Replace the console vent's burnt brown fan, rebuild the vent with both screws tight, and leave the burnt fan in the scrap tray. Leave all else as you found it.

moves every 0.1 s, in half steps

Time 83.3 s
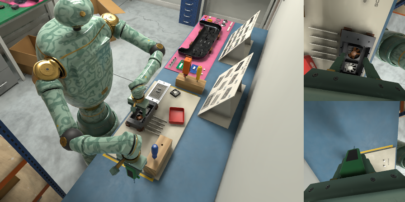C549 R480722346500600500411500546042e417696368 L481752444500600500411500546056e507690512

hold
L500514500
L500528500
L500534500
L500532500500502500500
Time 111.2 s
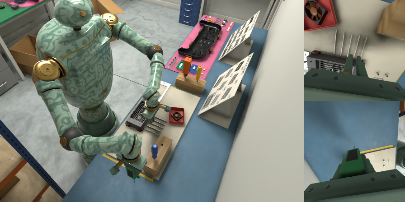C549 R480722346500600500411500546042e417696368 L500750426499600501454500411012e503685500

L539512434
L529526448
L518530469
L507524488
L502516498
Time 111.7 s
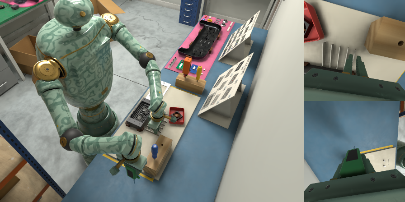C549 R480722346500600500411500546042e417696368 L506756417500600500454500411012e492687487

L498510502
L500506502
L500502500
hold
hold
hold
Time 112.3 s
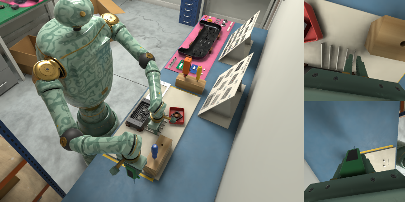C549 R480722346500600500411500546042e417696368 L506757417500600500454500411012e492688486

L500506502
L500512500
L498514500
L498514500
L500514500
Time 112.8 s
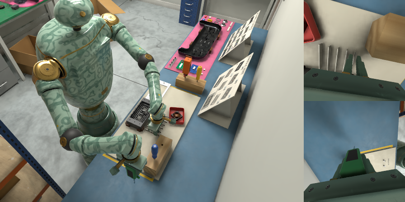C549 R480722346500600500411500546042e417696368 L506761417500600500454500411012e491689486

L500512500
hold
hold
L500498500500498500488
hold
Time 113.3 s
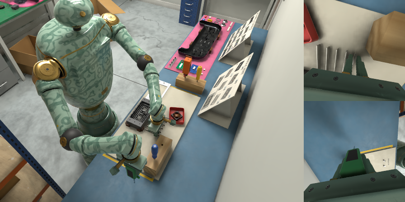C549 R480722346500600500411500546042e417696368 L506762416500600500455500411007e489690485

L498500500500500500500
hold
hold
hold
L498494502
L498488502
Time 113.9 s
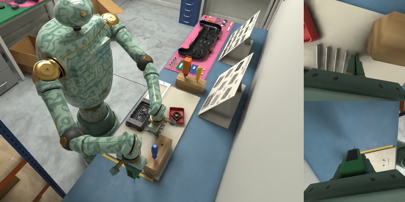C549 R480722346500600500411500546042e417696368 L506762416500600500455500411002e489690485

L500482502
L500474502
L500460500
L496450502
L485446517502500498500
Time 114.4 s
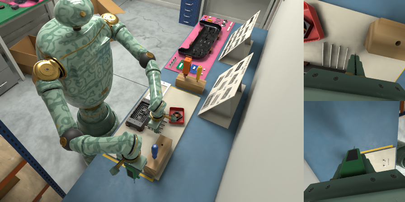C549 R480722346500600500411500546042e417696368 L506754416500600500455500411002e493686487

L470450532506500496500
L458468546508500494500
L447486555508500494500
L443498561508500494500
L443504559508500496500
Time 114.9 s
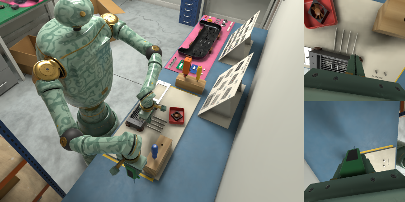C549 R480722346500600500411500546042e417696368 L494746428507600504455507411002e502683497

L451512553506500496500
L460520542506500496500
L475518525
L490512509502500498500
hold
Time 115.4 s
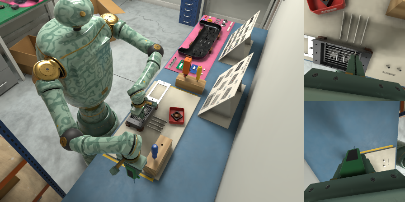C549 R480722346500600500411500546042e417696368 L486750437510599508455512411002e504683500

hold
hold
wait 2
L498506502
L498510502
L498508502500496500500
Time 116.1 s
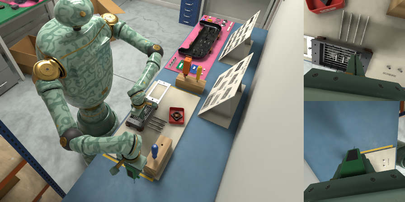C549 R480722346500600500411500546042e417696368 L486751437510599509455512411002e503684500

L498506500500494500500
L498506500500492500500
L498504500500492498500
L496506502
L494506502498500500500
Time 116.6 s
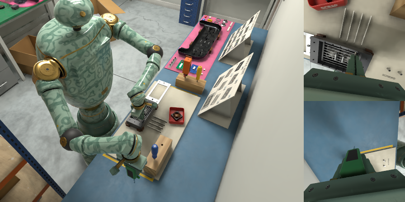C549 R480722346500600500411500546042e417696368 L485752437510599510460513409002e503684499

L494502502500502504500
L496504500502504504500
L494504500502506504500
L494504498500506504500
L494504496500508504500
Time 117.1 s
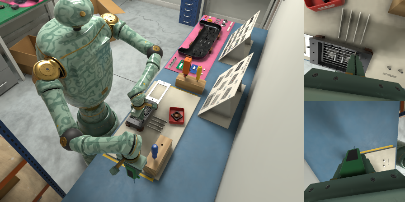C549 R480722346500600500411500546042e417696368 L485752437508599510456512411002e503685499

L494504498500506504500
L498506500492502508500
L502506504485498513500
L502502504489498511500
hold
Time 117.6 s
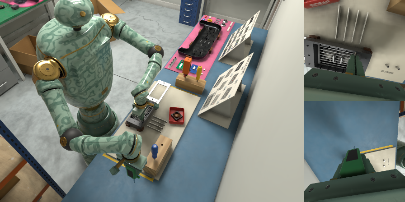C549 R480722346500600500411500546042e417696368 L485754437501600502454503411002e504688504

hold
L500504502498500500500
L500510502494500502500
L500512502
L498510502
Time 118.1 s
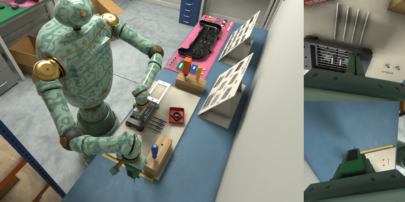C549 R480722346500600500411500546042e417696368 L485756437500600500454500411002e504690506

L500506502
L500504502
hold
hold
L500502502500500500510
hold
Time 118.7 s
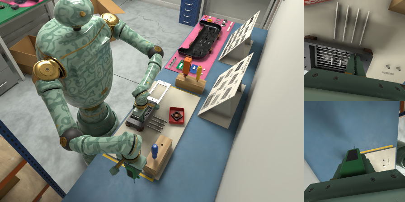C549 R480722346500600500411500546042e417696368 L485757437500600500454500411012e504690506

L498500500
hold
hold
L500494502
L500490502
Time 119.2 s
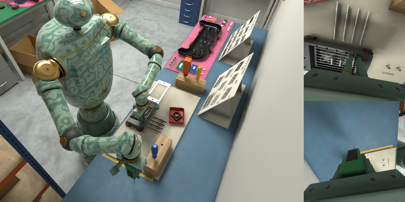C549 R480722346500600500411500546042e417696368 L485756437500600500454500411012e504690506

L498486500
L502482498
L519478489
L541476476
L552482467
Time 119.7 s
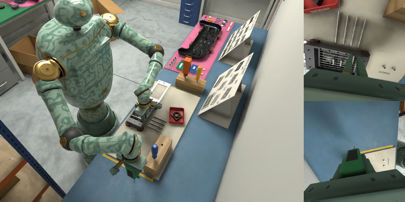C549 R480722346500600500411500546042e417696368 L490752434500600500454500411012e505687504

L558492465
L560500465
L560504463
L550516467
L541528476
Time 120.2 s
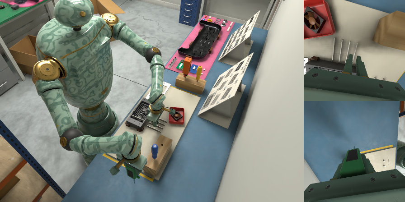C549 R480722346500600500411500546042e417696368 L506752424499600501454500411012e500686496

L523526487
L508518496
L500512500
L498508500
hold
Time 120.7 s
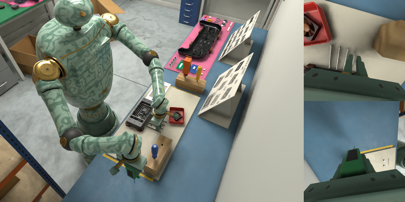C549 R480722346500600500411500546042e417696368 L509757423500600500454500411012e497689493

hold
hold
L500506500
L498512500
L498514500
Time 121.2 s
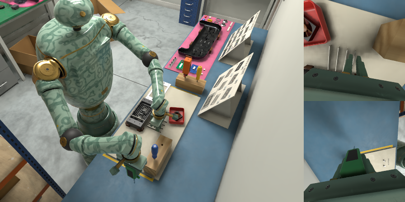C549 R480722346500600500411500546042e417696368 L509759422500600500454500411012e496690492

L500516500
L498514500
L498512500
hold
hold
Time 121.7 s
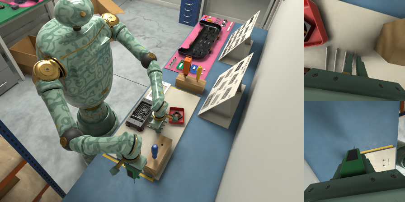C549 R480722346500600500411500546042e417696368 L508762422500600500454500411012e495691492

hold
L500498500500500500488
hold
hold
hold
hold
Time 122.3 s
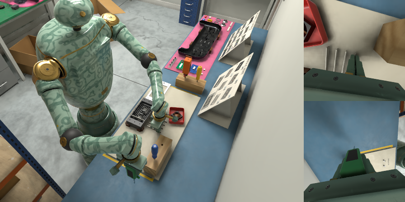C549 R480722346500600500411500546042e417696368 L509762422500600500454500411002e494691491

hold
L498494502
L498488502
L500482502
L500474502
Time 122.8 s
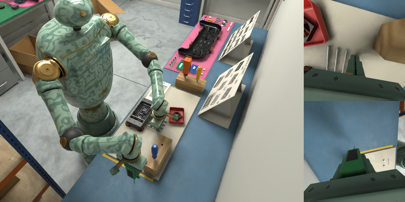C549 R480722346500600500411500546042e417696368 L509760422500600500454500411002e495690492

L500462502
L496450504
L485446515502500498500
L470452532506500494500
L456468546508500494500
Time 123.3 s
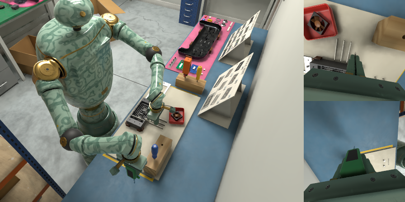C549 R480722346500600500411500546042e417696368 L504747426504600502454503411002e501685497

L447486557508500496500
L443498561508500494500
L443504559508500494500
L449512553508500496500
L460520542506498496500
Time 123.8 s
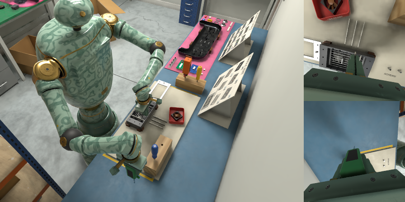C549 R480722346500600500411500546042e417696368 L490748441509599507455511411002e506682505

L477518525
L490512509502500500500
hold
hold
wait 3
L500504502
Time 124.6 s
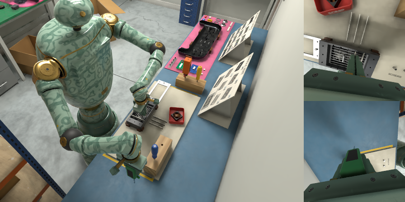C549 R480722346500600500411500546042e417696368 L488750443510599508455512411002e506683506

L500510502
L500508500500496498500
L500502500500494498500
L500502500500492500500
L498502500500492500500
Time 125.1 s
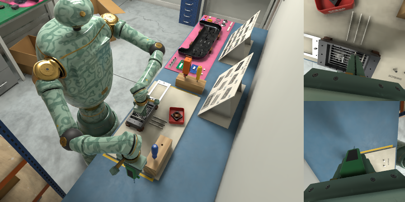C549 R480722346500600500411500546042e417696368 L488752443509599510458513410002e506684505

L496504500
L494504502500502500500
L494502500500504502500
L494502500500504504500
L494502500500504504500
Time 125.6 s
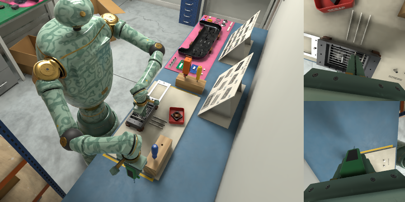C549 R480722346500600500411500546042e417696368 L488753443509599510458513410002e506685505

L494504498500506504500
L494504498500508504500
L494504498500506504500
L498504500492502508500
L502502502485498513500
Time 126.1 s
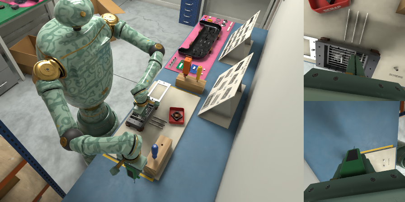C549 R480722346500600500411500546042e417696368 L488753442506600508454509412002e506686506

L502502504489498511500
hold
hold
L500504502498500500500
L500510502494500502500
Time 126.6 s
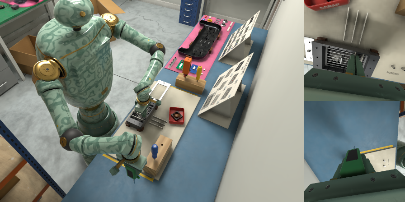C549 R480722346500600500411500546042e417696368 L488754442501600502454502411002e507688511

L500512502
L500510502
L498506500
L498504500
hold
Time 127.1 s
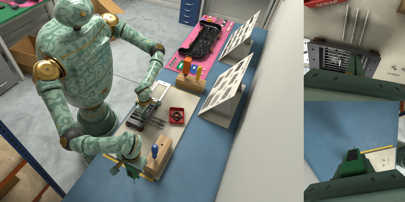C549 R480722346500600500411500546042e417696368 L488756442500600500454500411002e506690512

L500500502
hold
hold
L500500502500500500510
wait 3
L498498500
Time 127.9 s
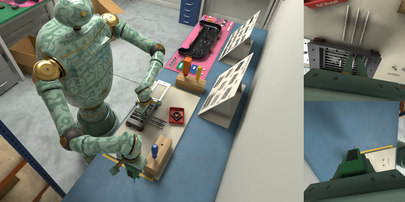C549 R480722346500600500411500546042e417696368 L488757443500600500454500411012e507690512

L498496500
L498492500
L498486502
L502480500
L521476487
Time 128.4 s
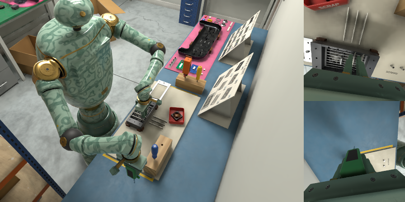C549 R480722346500600500411500546042e417696368 L489753442500600500454500411012e507689512

L541476476
L552484467e493496480
L558492465
L558498465
L560504463
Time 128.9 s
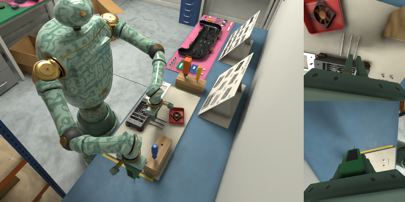C549 R480722346500600500411500546042e417696368 L504751433500600500454500411012e505687506

L552518467
L541528476
L523526487
L506518496
L500512500
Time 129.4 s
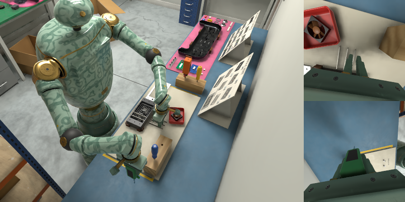C549 R480722346500600500411500546042e417696368 L512757428500600500454500411012e501689499

L500508502
hold
hold
hold
L498512500
L498524500
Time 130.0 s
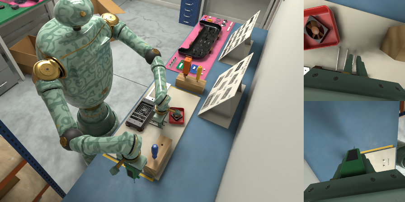C549 R480722346500600500411500546042e417696368 L512759428500600500454500411012e500690499

L498524500
L500514500500498500500
L500506500
hold
hold
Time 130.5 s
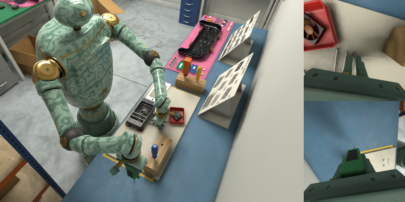C549 R480722346500600500411500546042e417696368 L512763428500600500455500411012e499692498

L498498502500500500488
hold
hold
hold
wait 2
L500494500
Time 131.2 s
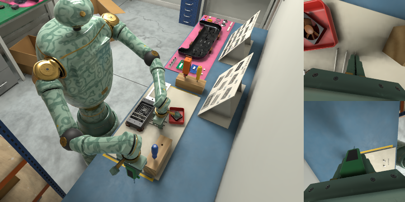C549 R480722346500600500411500546042e417696368 L512762428500600500455500411002e499692498

L500488500
L498482500
L498474502
L500460502
L498450504
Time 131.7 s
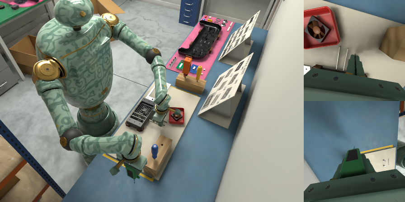C549 R480722346500600500411500546042e417696368 L512755428500600500455500411002e501690499

L483446515502500498500
L470450530506500494500
L456468546508500494500
L447488555508500496500
L443498559506500494500
